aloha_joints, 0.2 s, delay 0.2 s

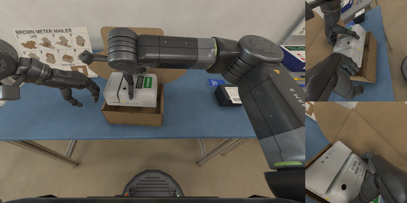R joints 97 6 -83 101 61 -99 92, 432 81 1069, -3 0 -100, 100 -1 -3, 96, tips 16 -19 118, 21 120 114, 4 120 117, -13 119 114, -28 113 96. L joints 53 72 -30 127 101 -78 -9, 345 237 1071, 0 0 -100, -50 87 0, 35, tips 15 -22 124, 21 -72 125, 4 -72 125, -13 -72 122, -28 -75 109. Torso joints 317. Base. Head 0 50. Camera 81 3 1402, 62 0 -78, 0 -100 0
[0.923, 1.255, -0.532, 2.221, 1.756, -1.364, -0.161, 0.36, 0.015, -0.022, 0.124, 0.021, -0.072, 0.125, 0.004, -0.072, 0.125, -0.013, -0.072, 0.122, -0.028, -0.075, 0.109, 1.699, 0.103, -1.454, 1.769, 1.073, -1.721, 1.607, 1.00, 0.016, -0.019, 0.118, 0.021, 0.120, 0.114, 0.004, 0.120, 0.117, -0.013, 0.119, 0.114, -0.028, 0.113, 0.096, 0.317, 0.000, 0.000, 0.000, 0.001, 0.871]

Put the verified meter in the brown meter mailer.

[0.922, 1.255, -0.532, 2.221, 1.755, -1.364, -0.161, 0.37, 0.015, -0.022, 0.124, 0.021, -0.073, 0.125, 0.004, -0.072, 0.126, -0.013, -0.072, 0.122, -0.027, -0.074, 0.109, 1.660, 0.106, -1.495, 1.750, 1.019, -1.684, 1.596, 1.00, 0.015, 0.011, 0.124, 0.022, 0.103, 0.120, 0.005, 0.108, 0.120, -0.013, 0.112, 0.117, -0.028, 0.114, 0.095, 0.317, 0.000, 0.000, 0.000, 0.001, 0.871]
